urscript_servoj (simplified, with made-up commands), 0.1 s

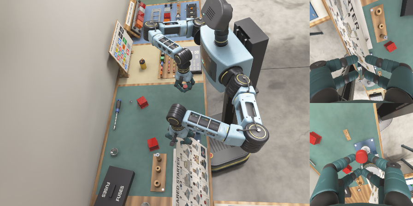R joints 100 13 -82 124 -81 91 149, 271 37 1067, 6 7 -100, -79 61 -1, 22, tips 19 -19 130, 19 19 131, -19 6 126, -19 -6 126. L joints 111 79 -95 118 -79 101 1, 397 332 1080, 0 0 -100, 78 -63 0, 11, tips 19 14 109, 19 -14 109, -19 -13 109, -19 13 109. Torso joints 723. Base. Camera 505 863 2124, -4 -60 -80, -95 27 -16
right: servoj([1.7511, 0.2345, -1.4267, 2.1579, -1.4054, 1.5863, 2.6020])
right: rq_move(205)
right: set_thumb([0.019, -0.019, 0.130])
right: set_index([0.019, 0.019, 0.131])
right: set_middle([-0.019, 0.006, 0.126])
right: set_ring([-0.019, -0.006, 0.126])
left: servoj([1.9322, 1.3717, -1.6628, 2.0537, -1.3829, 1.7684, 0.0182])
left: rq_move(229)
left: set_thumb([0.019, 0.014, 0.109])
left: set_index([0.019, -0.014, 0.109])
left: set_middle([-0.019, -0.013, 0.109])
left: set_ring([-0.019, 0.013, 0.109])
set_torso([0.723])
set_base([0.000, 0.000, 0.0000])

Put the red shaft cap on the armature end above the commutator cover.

right: servoj([1.7520, 0.2430, -1.4233, 2.1713, -1.4043, 1.5859, 2.6074])
right: rq_move(239)
right: set_thumb([0.019, -0.004, 0.124])
right: set_index([0.019, -0.005, 0.121])
right: set_middle([-0.019, -0.003, 0.122])
right: set_ring([-0.019, 0.003, 0.122])
left: servoj([1.9355, 1.3704, -1.6603, 2.0632, -1.3801, 1.7714, 0.0291])
left: rq_move(228)
left: set_middle([-0.019, -0.012, 0.108])
set_base([0.027, 0.041, 0.0784])
